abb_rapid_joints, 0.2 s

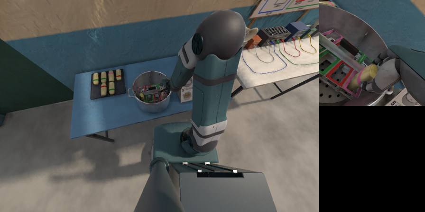R joints -17 24 142 -23 7, 446 139 198, -1 7 -100, 98 20 0, 26, tips 15 18 124, 16 75 125, 6 44 65. Torso joints 721. Base. Head 0 66. Camera 0 174 889, 41 0 -91, 0 -100 0
MoveAbsJ [-17.2,23.8,142.2,-23.3,6.8], vmax, fine, tool0;
g_MoveTo 26.2;
Set_thumb [15.1,18.0,124.1];
Set_index [15.6,74.6,125.3];
Set_middle [6.2,43.8,65.1];
Set_torso [721.1];
Set_base [0.0,0.0,0.0];
Set_head [0.2,65.9];

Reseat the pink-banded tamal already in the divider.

MoveAbsJ [-17.1,17.9,142.5,-17.6,6.8], vmax, fine, tool0;
g_MoveTo 11.2;
Set_thumb [15.3,24.0,123.2];
Set_index [16.1,69.5,124.5];
Set_middle [6.2,43.8,65.0];
Set_base [-0.1,0.0,0.0];
